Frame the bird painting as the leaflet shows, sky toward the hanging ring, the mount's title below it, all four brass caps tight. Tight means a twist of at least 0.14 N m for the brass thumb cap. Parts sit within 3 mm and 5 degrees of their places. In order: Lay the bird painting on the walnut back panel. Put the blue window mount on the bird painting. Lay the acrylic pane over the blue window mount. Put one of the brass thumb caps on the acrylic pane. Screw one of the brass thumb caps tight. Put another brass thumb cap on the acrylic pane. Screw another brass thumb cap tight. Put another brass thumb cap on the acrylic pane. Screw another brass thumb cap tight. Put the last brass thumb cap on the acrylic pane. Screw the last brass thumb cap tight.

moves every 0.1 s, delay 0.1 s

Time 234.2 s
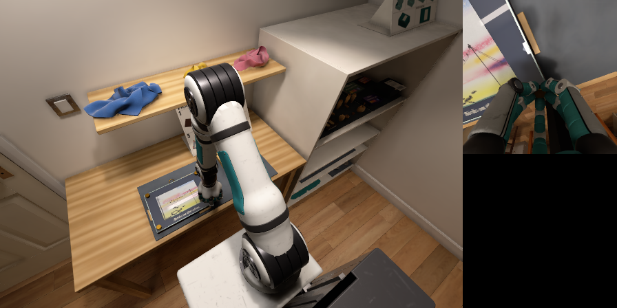C550 R479718360500600500569500427016t500484647i515495647m509513646r490513647l484496646e494558334 E468550

R501499499500496500500t500499500i501500500m501500500r500500499l500499500
R501500499500489500500i501500500m501500500r500500499l500499500
R501500500500479500500t500499499m501500499r499501499l500499499
R501500500500465500500i501499500m501501500l499500500
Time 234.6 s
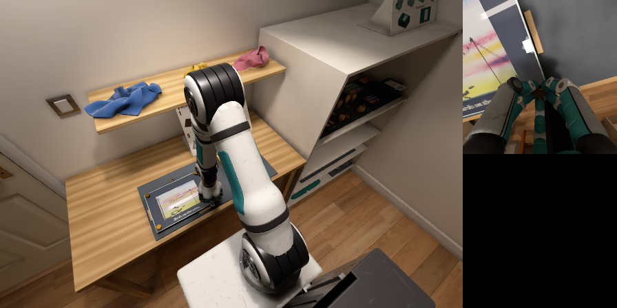C550 R479718360500600500580500440019t500482647i517495647m511514647r489514647l483494647e494558334 E468550

R501499500500454500500t500496500i504498500m502503500r498504500l496499500
R501499500500450501500t500495500i506498499m503505500r497505500l493499500
R501499500500449501500i504499499l495499500
R501499499500448500500r498502500l498500500
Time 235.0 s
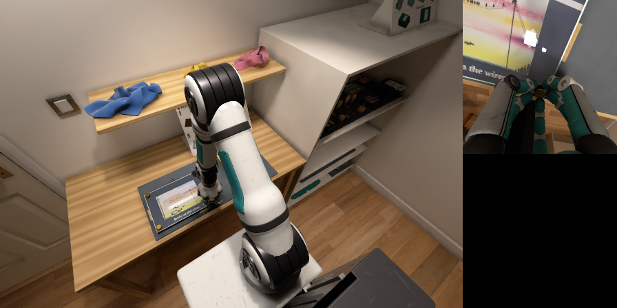C550 R479718360500600500599500510029t500477647i521493647m513518647r487518647l478493646e495558334 E468550

R500499499500448500500
R501499500500449500500
R501499500500449500500
R501499500500448500500
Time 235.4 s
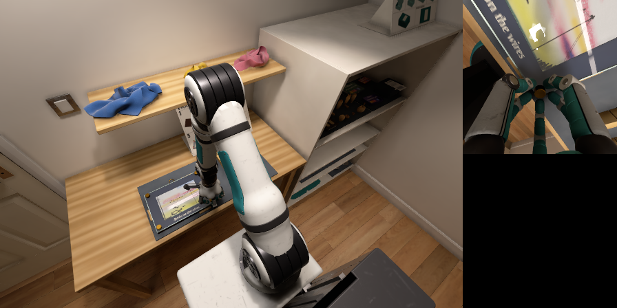C550 R479718360500600500562500578031t500477647i522493646m514519647r486519647l478493646e494558334 E468550

R501499500500448500500
R501499500500448500500
R501499499500449500500
R501499499500449500500
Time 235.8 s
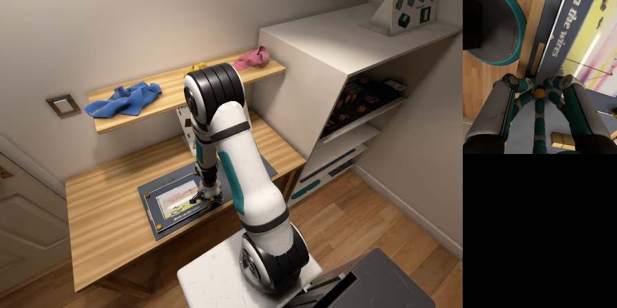C550 R479718360500600500488500599031t500477647i522493646m514519647r486519647l478493646e494558334 E468550

R501500500500448500500
R501500500500448500500
R501499500500449500500
R501499499500449500500
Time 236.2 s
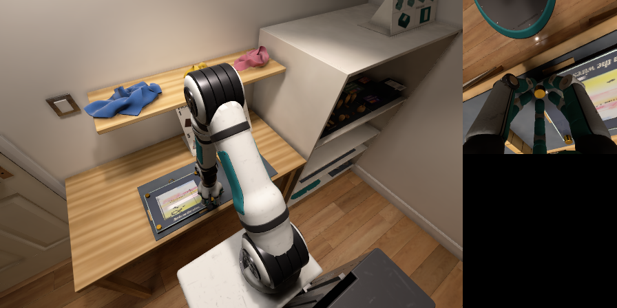C550 R479718360500600500427500568031t500477647i522493646m514519647r486519647l478493646e494558334 E468550

R501499499500448500500
R501499500500448500500
R501499500500448500500
R501499500500448500500
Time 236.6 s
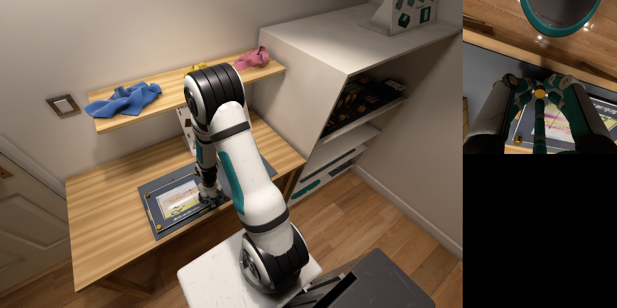C550 R479718360500600500401500486031t500477647i522493646m514519647r486519647l478493646e494558334 E468550

R501499499500449500500
R501499499500449500500
R501499499500448500500
R501499500500449500500
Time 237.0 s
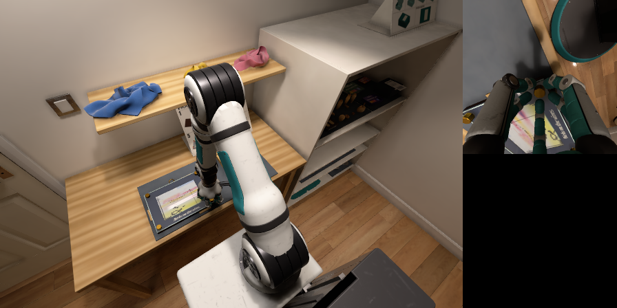C550 R479717360500600500441500419031t500477647i522493646m514519647r486519647l478493646e494558334 E468550

R501500500500450500500
R501500500500451500500
R501499500500451500500
R501499499500460501500
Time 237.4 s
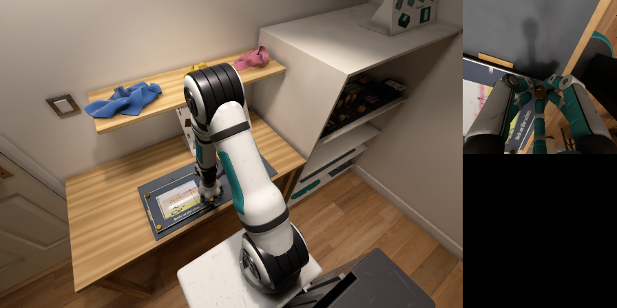C550 R479718360500600500513500401031t500477647i522493646m514519647r486519647l478493646e494558334 E468550

R501499499500480501500
hold
hold
Rt500502500i499500500m499499500r501499500l501500500
R501499500500501500500t500505500i496501500m497496500r503496500l504501500
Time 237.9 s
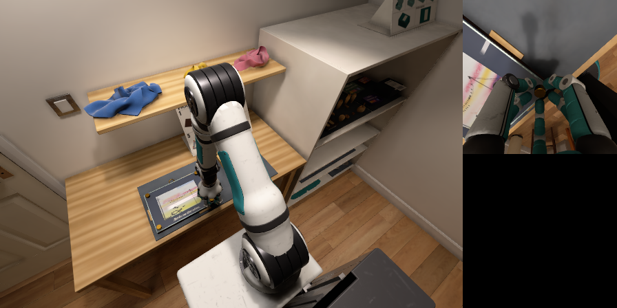C550 R479718360500600500530500405030t500477647i522493646m514519647r486519647l478493646e495558334 E468550

Rt500505500
R501499500500503500500t500505500i495502500m496495500r503496500l505501500
R501499499500509500500t500505500i495502500m496495500r503496500l505501500
R501500499500517500500t500505500i495502500m496495500r503496500l505502500
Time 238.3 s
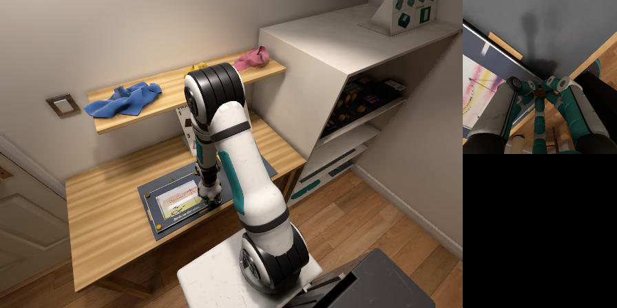C550 R479717360500600500523500403019t500483647i517494647m511514648r489514647l483494647e495558334 E468550

R501500500500531500500t500500499i499500500m499499499r504495500l505502500
R501500499500543500500t500505497i494502497m495494496r504495497l505502497
R501501499500549500500t500512493i484506490m489485489r510486489l515504490
R501501500500551500500t500519489i475509483m483478482r514479482l523507483
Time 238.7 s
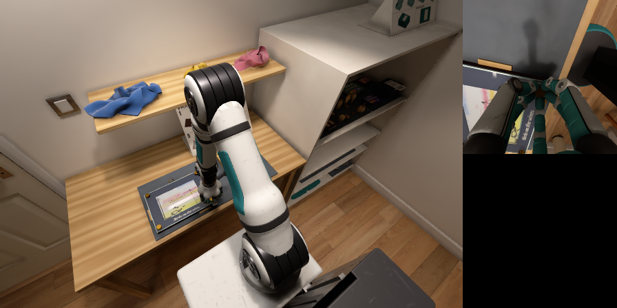C550 R479718360500600500465500406016t500484647i515494647m510513647r491513647l485495646e494558334 E468550

R501500500500552500500t500520487i474510481m482477480r515478481l525507482
R501499499500552500500t500519488m483477481r515479482l524507483
R501499499500551500500
R501499499500551500500m484477481
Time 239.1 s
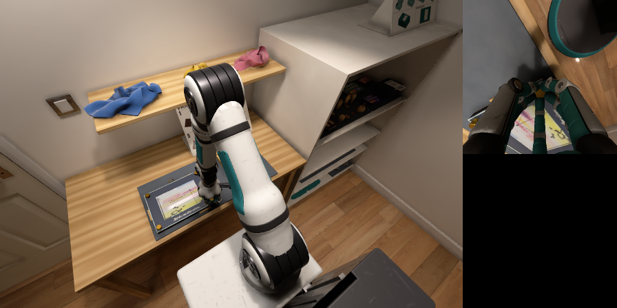C550 R479718360500600500409500459014t500485646i515494646m509513647r491512646l486495646e494558334 E468550

R501499499500552500500
R501499499500552500500
R501499499500552500500
R501499499500552500500
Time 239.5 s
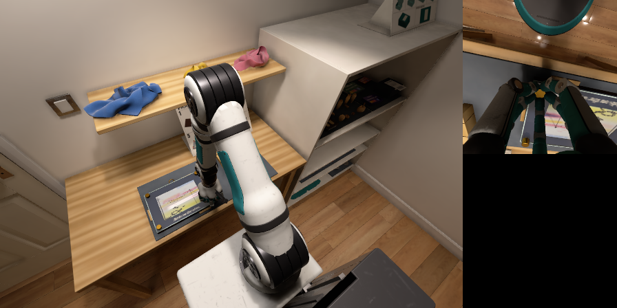C550 R479718360500600500407500537014t500485646i515494646m509513647r491512646l486495646e494558334 E468550

R501499499500551500500i476511482m485476481
R501499499500551500500
R501499500500552500500
R501499500500552500500
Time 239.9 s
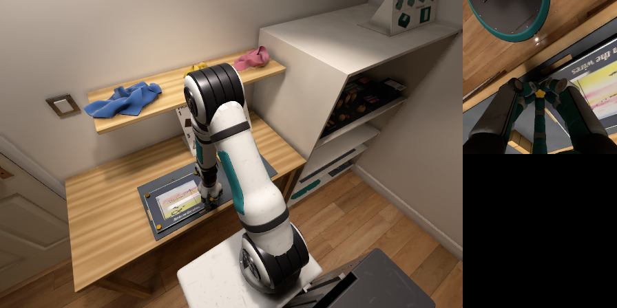C550 R479718360500600500461500592014t500485646i515494646m509513647r491512646l486495646e494558334 E468550

R500499500500552500500
R500499500500552500500l524506484
R500499500500551500500
R501499500501551500500
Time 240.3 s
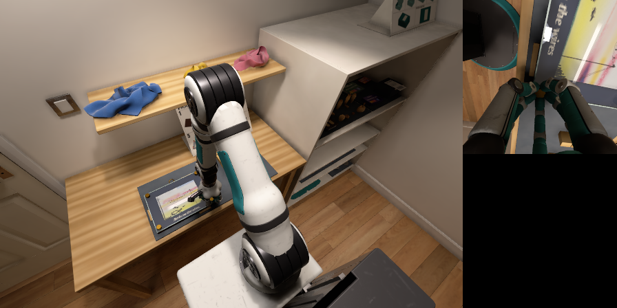C550 R479718360500600499538501592015t500485646i515494646m509513647r491512646l486495646e494558334 E468550

R501499500501552500500
R500499500500551501500
R501499500500546501500t500514492i482511487m487482487r510483488l518503489
R501499500500540500500t500515491i481513486m485482486r509481487l520500488
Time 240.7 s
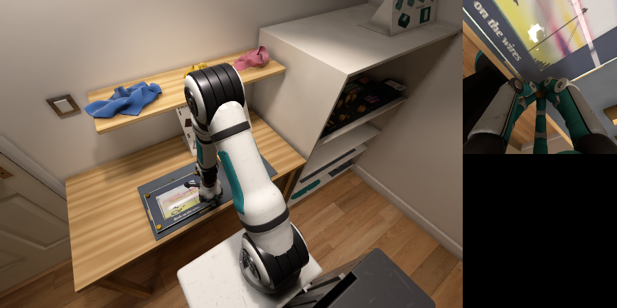C550 R479718360500600500591501541015t500485646i514492646m512510647r495514646l485499646e495558334 E468550

R501499500500534500500t500515492i483514487m483486487r506481488l520497489
R501499500500531500500t500516491i481516485m480485485r506477486l523496487
R501499500500528500500t500518489i479517483m478484483r506474484l525498485
R501499500500524500500t501519488i479518482m477484482r506473482l527497483
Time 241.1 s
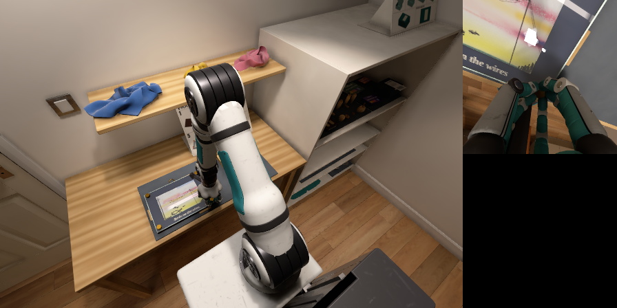C550 R479718360500600500600500494015t500485646i513491646m514508646r495515646l485498646e495558334 E468550

R501499500500521500500t501519488i480519483m476485482r506472482l527496483
R501499500500519500500i480520483m475486483r505472482l527495483
R501499500500517500500t501519489i481521483r505471482l528494483
R502499499500515500500t501518489m474487482r504470481l526501482
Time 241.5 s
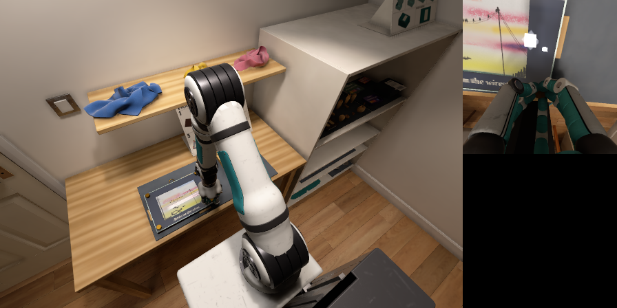C550 R479718361500600500594500466014t500487645i510496644m511508646r494517647l492487644e495558334 E468550

R502499496500509500500t501516490i484515486m478486483r506468480l517518485
Rt501516490i487513489m480486484
Rt501516490i490510492r507467479
Ri491509493
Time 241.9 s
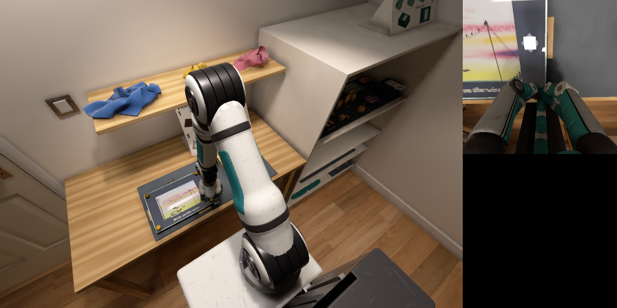C550 R479718361499600501591501459013t500488645i507500642m506511646r492517648l490487644e495558334 E468550

Rt500513492i493505495m487486488r508472483l517511488
Rt500505497i497503498m495494496r504489495l507506496
Rt500499500i501500500m501500500r500501500l501500500
Rl500500499
Rt500500499i500500499m499500499r498500499l500500499
Rt500500499i499500499m498500499r498500500
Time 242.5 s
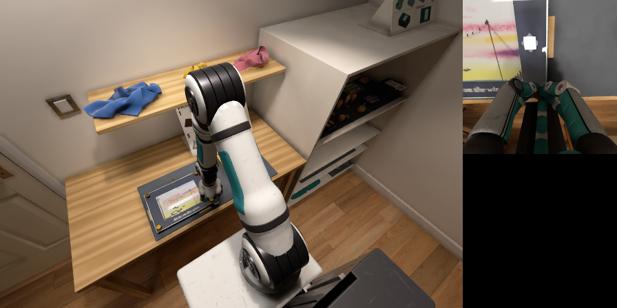C550 R479717361499600501591501458018t500485646i511499643m510513647r492519648l487486645e495558334 E468550

Rt500498499i500499499m499502498r497501499l499500499
Rt500494500i506497501m502506499r495503500l495501500
Rt500490501i513493503m505510499r494505500l490500501
Rt500488502i519491504m508511500r493506500l487502502
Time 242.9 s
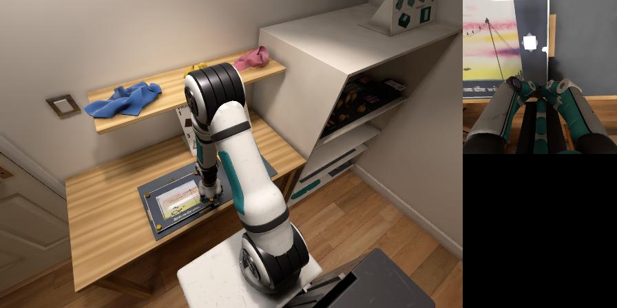C550 R479718360500600500591500458025t500481645i515498643m510516646r488520647l484487645e495558334 E468550

R501500499500500500500t500487501i520491503m508510501r493507500l485502502
Rt500488500i514495501m508509501r493508499l486501501
Rt500488500i510497501m507508501r493509500l487499501
Rt500489500i509497500m507509500r493509500l488497500
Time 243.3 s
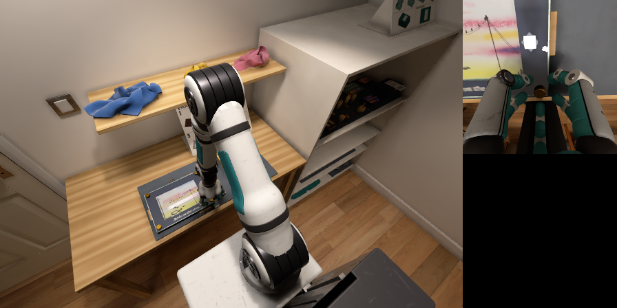C550 R479718360500600500591500458054t500465647i535488646m520528647r480529647l467488647e494558334 E468550

Rt500489500i510497500m507509500r492509500l488497500
Rt500489500i510497500m507509500r493509500l488497500
Rm505507500l492498500
Rm503504500l496499500
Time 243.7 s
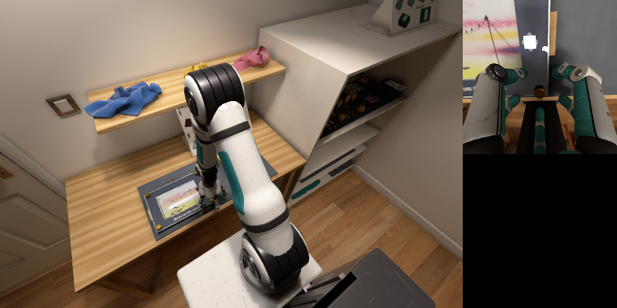C550 R479718360500600500591500458081t500451647i546485647m528539647r471539647l453485647e494558334 E468550

hold
hold
hold
R501496500
R501491500
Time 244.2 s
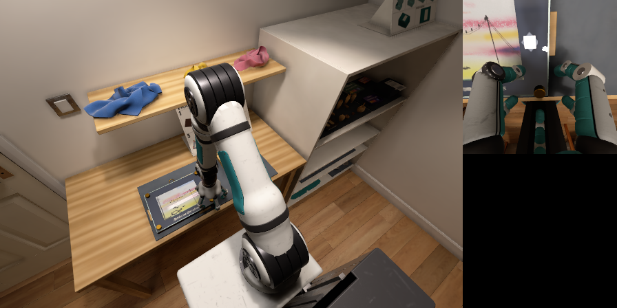C550 R479717360500600500591500458086t500449647i548484647m530541647r470542647l451484647e495557334 E468550

R502483499
R504476499
R511473499
R519472499
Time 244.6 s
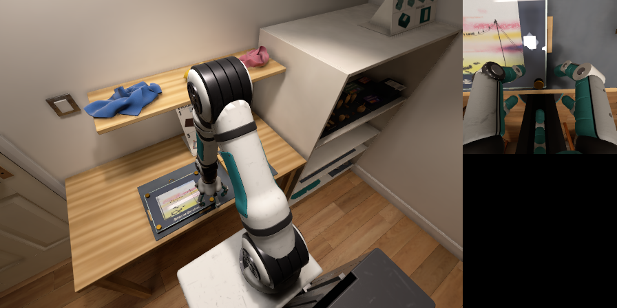C550 R480709360500600500591500459086t500449647i548484647m530541647r470542647l451484647e498553329 E468550

R529473500
R536474500
R537477499
R534479499
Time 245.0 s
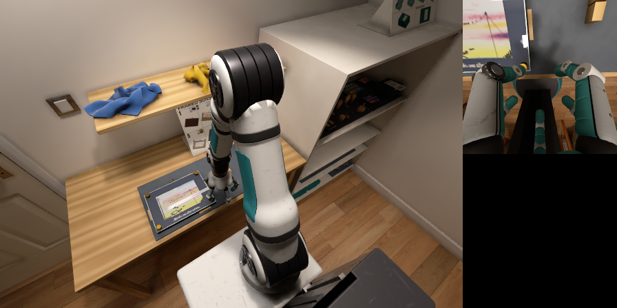C550 R495697360499600500591501458086t500449647i548484647m530541647r470542647l451484647e511542319 E468550

R526485499
R516491500
R507496500
hold
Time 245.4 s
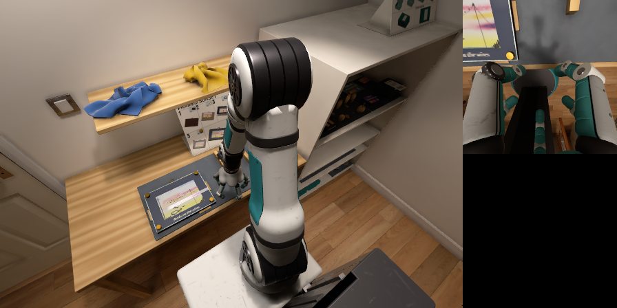C550 R502692360499600500591501458086t500449647i548484647m530541647r470542647l451484647e516539315 E468550

hold
hold
hold
hold
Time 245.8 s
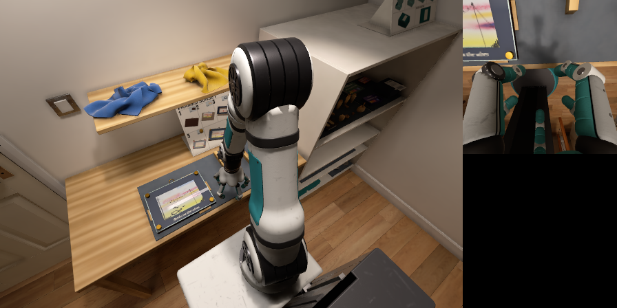C550 R502692360500600500591500458086t500449647i548484647m530541647r470542647l451484647e516539315 E468550

hold
hold
hold
hold
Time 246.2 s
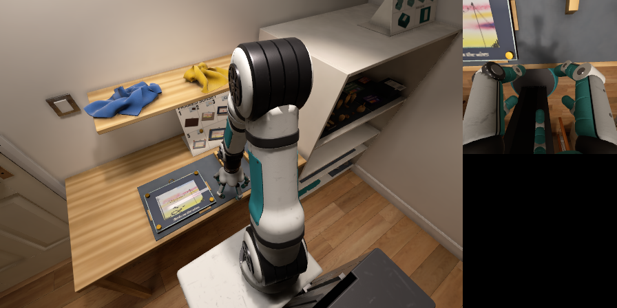C550 R502692360500600500591500458086t500449647i548484647m530541647r470542647l451484647e516539315 E468550

hold
hold
hold
hold
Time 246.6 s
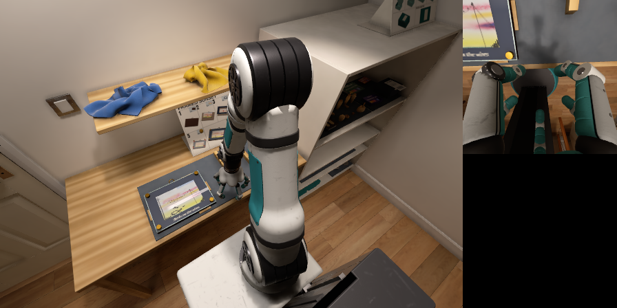C550 R502692360500600500591500458086t500449647i548484647m530541647r470542647l451484647e516539315 E468550

done
